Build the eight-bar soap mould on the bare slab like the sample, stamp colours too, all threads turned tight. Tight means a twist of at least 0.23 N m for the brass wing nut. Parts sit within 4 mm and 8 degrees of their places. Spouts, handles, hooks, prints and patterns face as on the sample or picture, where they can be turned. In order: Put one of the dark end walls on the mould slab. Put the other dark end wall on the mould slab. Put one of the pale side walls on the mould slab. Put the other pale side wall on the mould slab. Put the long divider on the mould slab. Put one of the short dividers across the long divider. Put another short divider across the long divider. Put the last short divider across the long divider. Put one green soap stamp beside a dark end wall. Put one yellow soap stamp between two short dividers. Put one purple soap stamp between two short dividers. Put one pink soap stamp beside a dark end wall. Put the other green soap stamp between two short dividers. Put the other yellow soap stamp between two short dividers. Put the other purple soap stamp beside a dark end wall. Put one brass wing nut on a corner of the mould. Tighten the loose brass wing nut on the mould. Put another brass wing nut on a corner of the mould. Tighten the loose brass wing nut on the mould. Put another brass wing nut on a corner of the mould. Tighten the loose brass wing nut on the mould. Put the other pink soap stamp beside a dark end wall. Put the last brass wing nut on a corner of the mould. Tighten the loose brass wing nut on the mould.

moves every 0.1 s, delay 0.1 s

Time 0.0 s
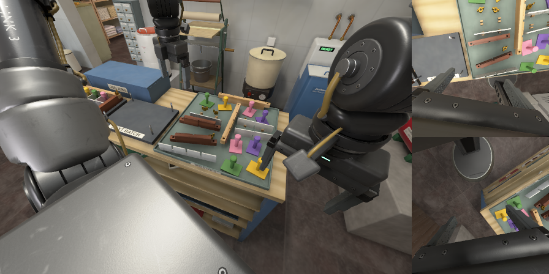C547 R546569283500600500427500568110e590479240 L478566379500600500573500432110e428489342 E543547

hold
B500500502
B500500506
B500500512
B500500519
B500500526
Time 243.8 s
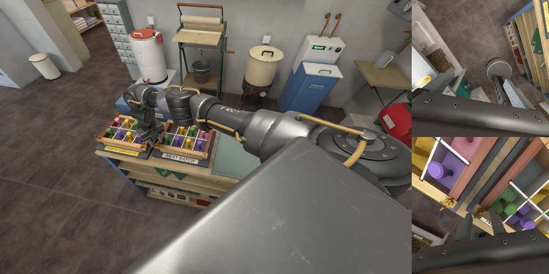C553 R441666367500600500564500577037e490576340 L354564235500600500581500559110e381487179 E464553

R500500500500441500500
R500500500499440500500
R500500500500440500500
R500500500500444500500
R501500500500464500500
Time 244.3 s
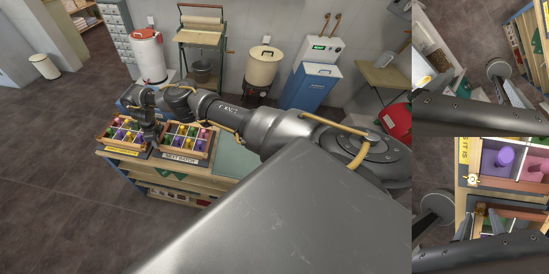C553 R441666367500600500476500597037e490573341 L354564235500600500581500559110e381487179 E464553

hold
R501500500500497500500
hold
hold
R500500500500501500463
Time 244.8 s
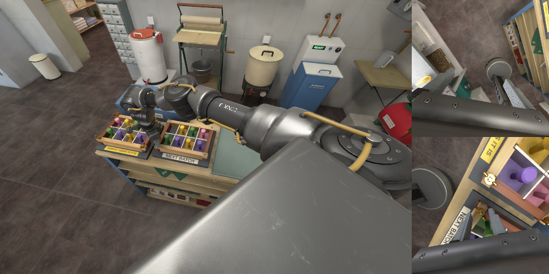C553 R441666367500600500445500584037e491572342 L354564235500600500581500559110e381487179 E464553

hold
hold
hold
hold
hold
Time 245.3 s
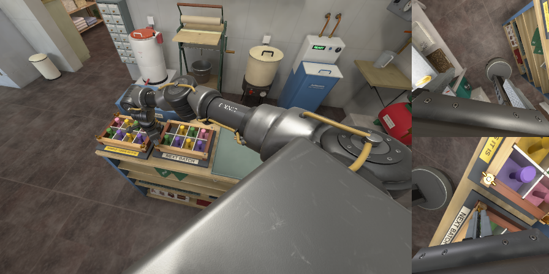C553 R441666367500600500446500584005e491572341 L354564235500600500581500559110e381487179 E464553

hold
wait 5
R500500499500500500509
hold
hold
hold
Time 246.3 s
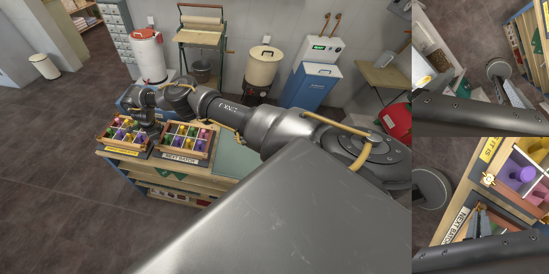C553 R441666367500600500446500584005e491572341 L354564235500600500581500559110e381487179 E464553

hold
R500499499499523500500
R500499499499546500500
R500500499500559500500
R500500499500556500500
R500500499500537500500
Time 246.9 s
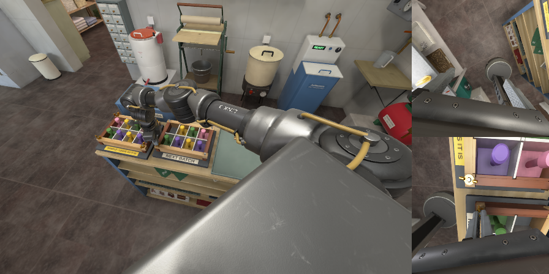C553 R441666367500600500513500599005e490575340 L354564235500600500581500559110e381487179 E464553

hold
hold
hold
R500499499500523500500
R500499499500546500500
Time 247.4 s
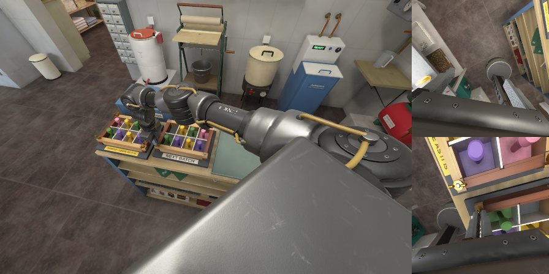C553 R441666367500600500535500594005e489575339 L354564235500600500581500559110e381487179 E464553

R500499499500560501500
R500499499500556501500
R500499499500537500500
hold
hold
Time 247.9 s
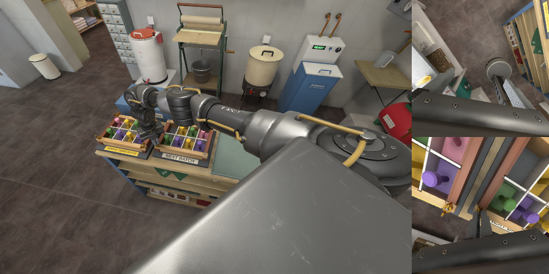C553 R441666366500600500589500546005e490577339 L354564235500600500581500559110e381487179 E464553

hold
hold
R500499499500523500500
R500499499500546500500
R500499499500559500500
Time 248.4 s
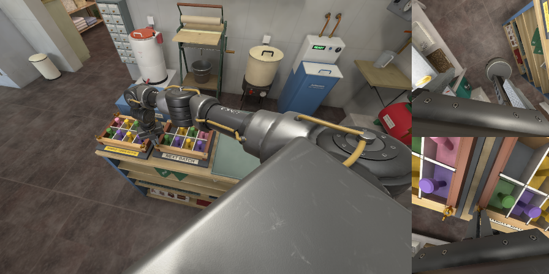C553 R441666366500600500598499517005e489577338 L354564235500600500581500559110e381487179 E464553

R501500499500556501500
R501500500500537501509
R501500500500517500509
hold
R501500500500501500509
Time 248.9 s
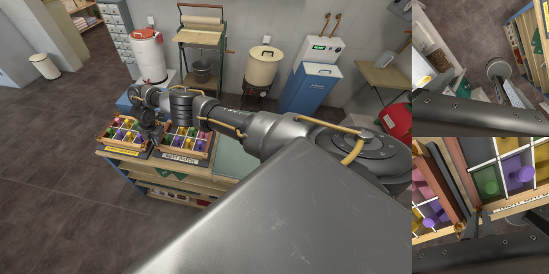C553 R441666367500600500594500465010e490578339 L354564235500600500581500559110e381487179 E464553

hold
hold
hold
hold
R501500500500501499490
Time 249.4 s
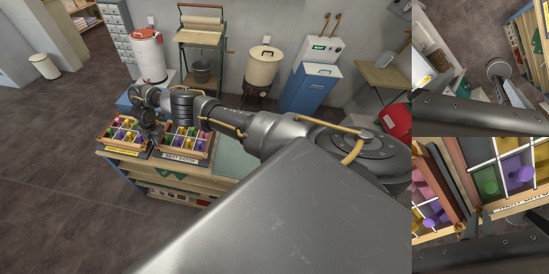C553 R441666367499600500594501465010e491579339 L354564235500600500581500559110e381487179 E464553

hold
hold
hold
hold
hold
hold
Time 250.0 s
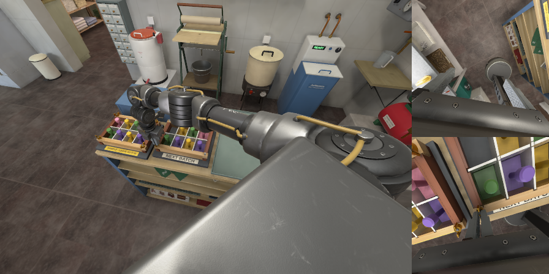C553 R441666366500600500594500466005e490578339 L354565235500600500581500559110e381487179 E464553

R501500500500502500511
hold
hold
R500499500
hold
R500499500500501500500
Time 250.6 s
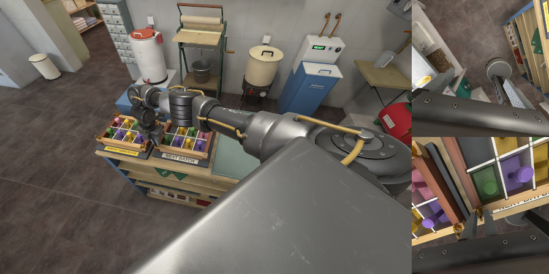C553 R441666367500600500594500465016e490578339 L354564235500600500581500559110e381487179 E464553

R500500500
R500500500
hold
R500498500
R502488500
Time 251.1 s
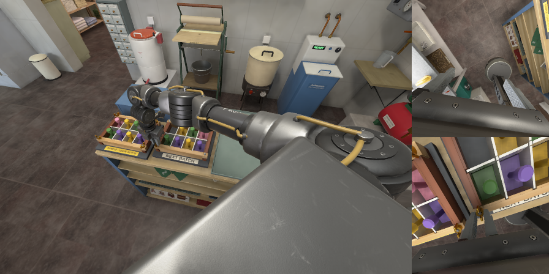C553 R441666367500600500593500464016e490578339 L354564235500600500581500559110e381487179 E464553

R505477502500498500500
R516472507500495501500e530488531
R529474510500491501500e541482539
R544478512500488499500e551478541
R556486515499484499500e558477539
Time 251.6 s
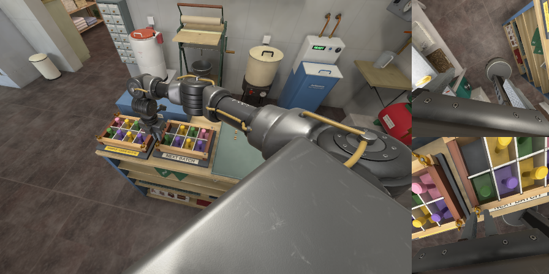C553 R446656369499600501595501470016e502574350 L354565236500600500581500559110e381487179 E464553

R565494519499482500500e563475537
R569499521499480500500e565470531
R570500520499480500500e561471524
R570500520499480499500e561478516
R568500519499480500500e561489511
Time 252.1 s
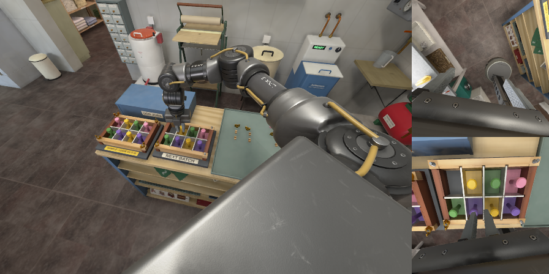C553 R477652378500600501600500501016e532560366 L354564235500600500581500559110e381487179 E464553

R568500521500480500500e560491507
R567500521500480500500
R567500521500480500500
R567500520500480500500
R568500520500480500500
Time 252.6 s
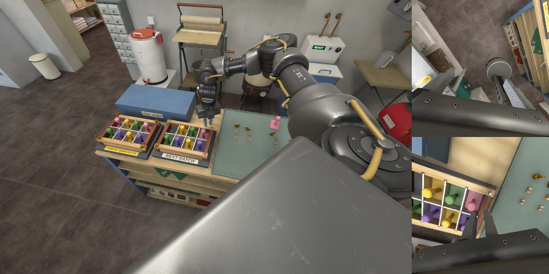C553 R515652389500600500592500539016e568555368 L354564235500600500581500559110e381487179 E464553

R567500520500480499500
R567500521500480499500
R567500521500480500500
R567502521500480500500
R565508519500481500500
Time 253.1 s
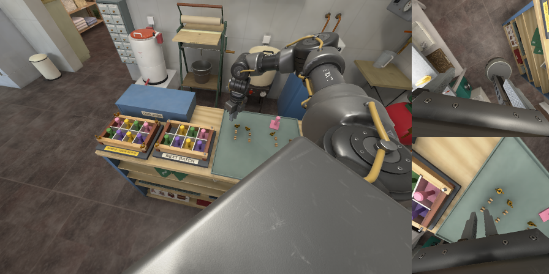C553 R549652399500600500574500568016e590553363 L354564235500600500581500559110e381487179 E464553

R555519517500483500500
R541528513500487500500
R522527507
R507520503
R500509500501499499500
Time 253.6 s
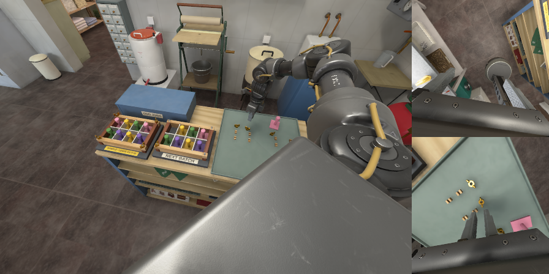C553 R569662405499600499558501582016e593557361 L354564235500600500581500559110e381487179 E464553

hold
hold
R501500500
hold
hold
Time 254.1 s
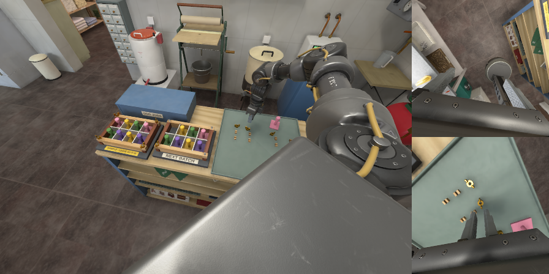C553 R570664406500600500557500582016e593559361 L354564236500600500581500559110e381487179 E464553

R499507500500501500500
R499515500500503501500
R500523500
R500528500
R500527500
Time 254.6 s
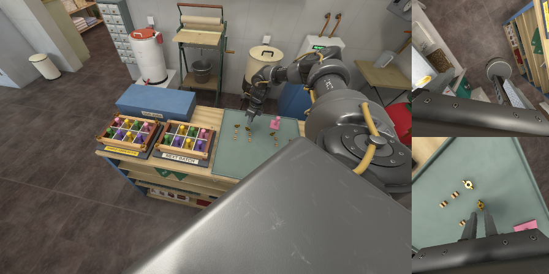C553 R570670406499600500559501581016e591562361 L354564236500600500581500559110e381487179 E464553

R500523500
R500516500
R500512500
R500507500
hold
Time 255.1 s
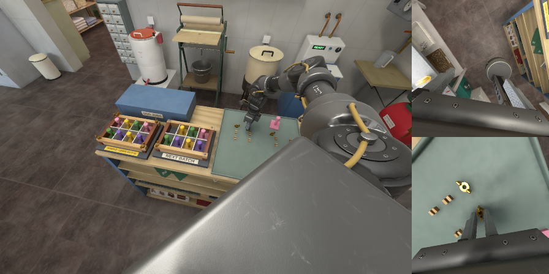C553 R569680406499600500559501581016e586569362 L354564235500600500581500559110e381487179 E464553

R500501500
hold
hold
R500499500500500500484
hold
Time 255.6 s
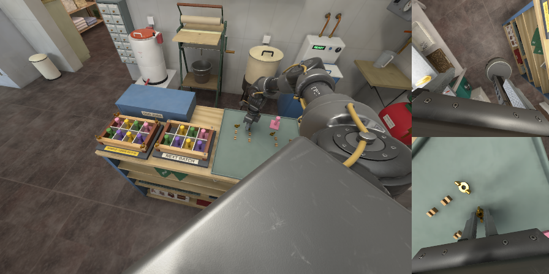C553 R569681406499600500559501581016e586570362 L354564235500600500581500559110e381487179 E464553

hold
hold
R500496500
R500487500
R499474500
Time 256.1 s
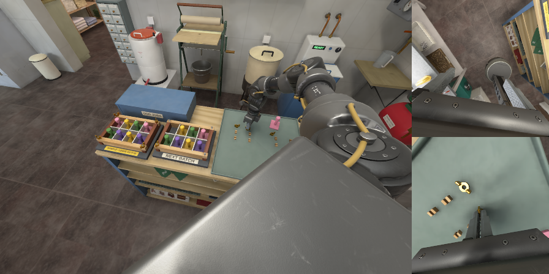C553 R569680406499600500559501581004e586569362 L354564235500600500581500559110e381487179 E464553

R498460499500499500500
R491455498500495500500
R477463495500487499500e500474503
R464476492499480499500
R457488492499476500500
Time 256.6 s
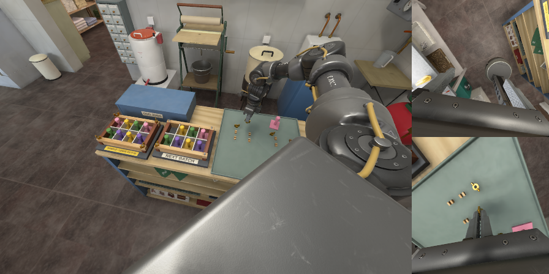C553 R561661404500600500545500589004e589556363 L354564236500600500581500559110e380487179 E464553

R455496493500476500500
R456500492500476500500
R456500492500476500500
R457500492500476500500
R456499492500476501500
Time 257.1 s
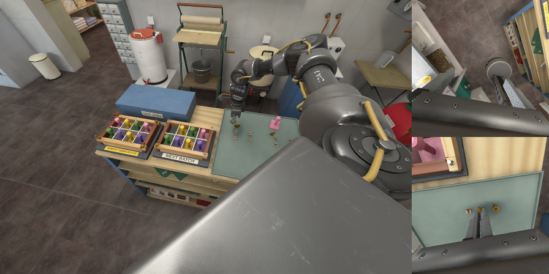C553 R539660400500600500505500600004e576555367 L354564235500600500581500559110e381487179 E464553

R456500492500476501500
R456500492500476500500
R458500492500477500500
R463499493500480500500
R473499495500485500500
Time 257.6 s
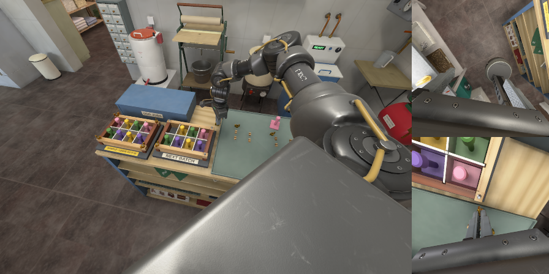C553 R518660396500600500465500594004e560555369 L354564235500600500581500559110e381487179 E464553

R484500497500491500500
R493500498
hold
hold
hold
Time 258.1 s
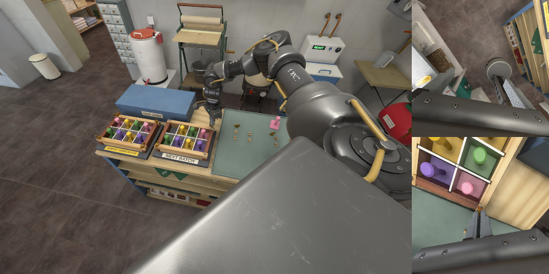C553 R514660396500600500458500591004e556555369 L354564235500600500581500559110e381487179 E464553

R500502501
R500504501
R500506501
R500506500
R501508500
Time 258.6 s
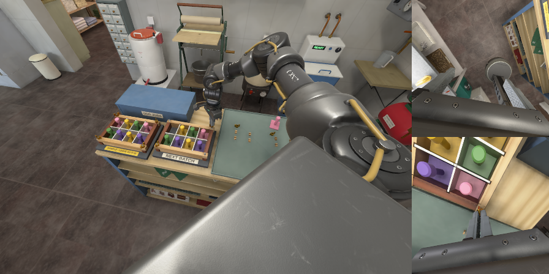C553 R514662396500600500458500591004e556556369 L354564235500600500581500559110e381487179 E464553

R501508500
R501508500
R500506500
R500504500
hold
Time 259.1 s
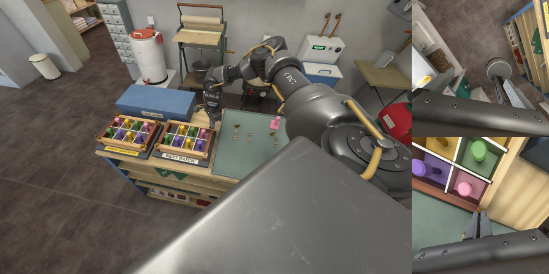C553 R514665396500600500458500591004e555558369 L354564236500600500581500559110e381487179 E464553

hold
hold
R500502500500522500500
R500502500500544500500
R500502500500557500500
R500502500500558500500e504511499
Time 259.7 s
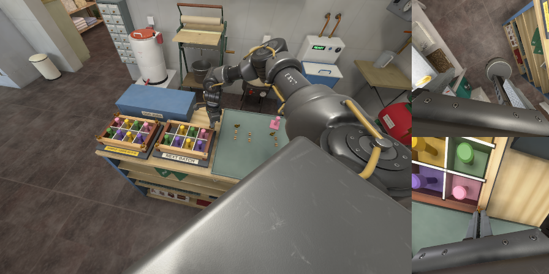C553 R514665396500600500485500599004e556560369 L354564236500600500581500559110e381487179 E464553

R500502500500559500500
R500502500500559500500
R500502500500559500500
R500502500500558501500
R500502500500558501500
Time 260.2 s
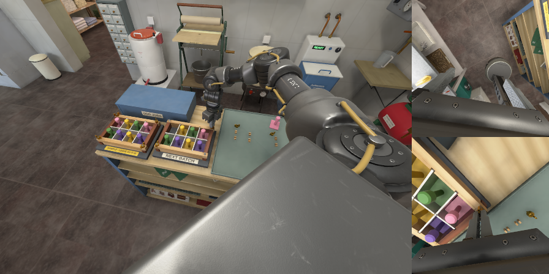C553 R514665396500600500575500566004e559565368 L354564236500600500581500559110e381487179 E464553

R500502500499559500500e501510498
R500502500499558500500
R500502500500558500500
R500502500500558500500
R500502500499559500500
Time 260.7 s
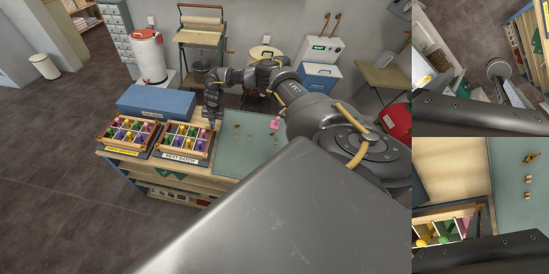C553 R514666396500600500593500463004e561571367 L354565236500600500581500559110e381487179 E464553

R500502500499559501500
R500502500500559501500e503508498
R500502500500559500500
R500502500499559500500
R500502500499559501500e500502500
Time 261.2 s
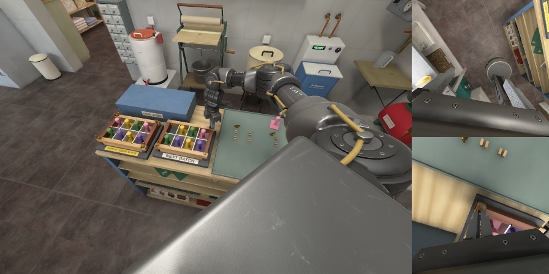C553 R514666396500600500528500404004e561575366 L354565236500600500581500559110e381487179 E464553

R500502500500558501500
R500502500500558500500e500500500
R500502500500559500500
R500502500500558501500e500499501
R500502500500559501500
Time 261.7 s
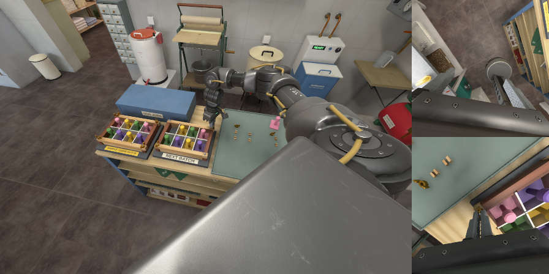C553 R514666396500600500427500432004e561576366 L354564236500600500581500559110e381487179 E464553

R500502500500559500500
R500502500500555500500
R500502500500536501500
hold
R500501500500503500500
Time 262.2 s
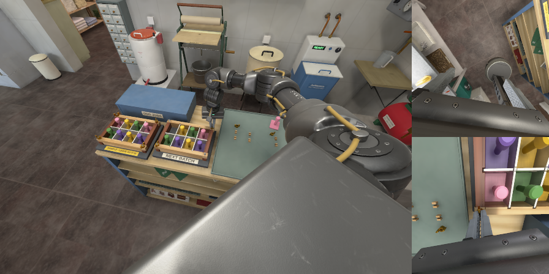C553 R514666396499600500400499507004e562578365 L354565236500600500581500559110e381487179 E464553

hold
hold
R500502500500500500533
hold
hold
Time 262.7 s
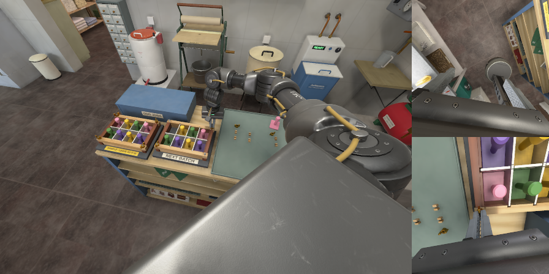C553 R514666396500600500400500508017e562578365 L354564236500600500581500559110e381487179 E464553

hold
hold
hold
R500499500500488500500
R500499500500466500500e499491503
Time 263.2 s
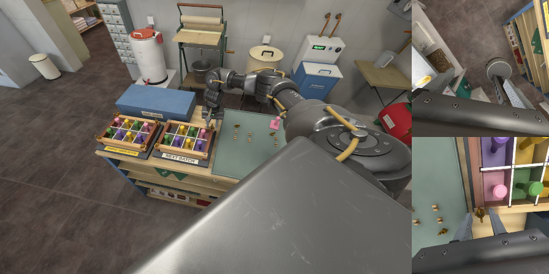C553 R514666396500600500400500503037e561578365 L354564236500600500581500559110e381487179 E464553

R500499500500448500500
R500499500500441500500
R500500500500440500500
R500500500500439500500
R500500500500439500500
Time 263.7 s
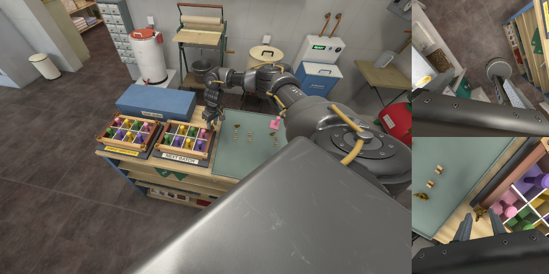C553 R514666396500600500433500425037e561574366 L354564235500600500581500559110e381487179 E464553

R500499500500440500500e497487503
R500500500501440500500
R500500500501440500500
R500500499500440500500
R500499500500440500500
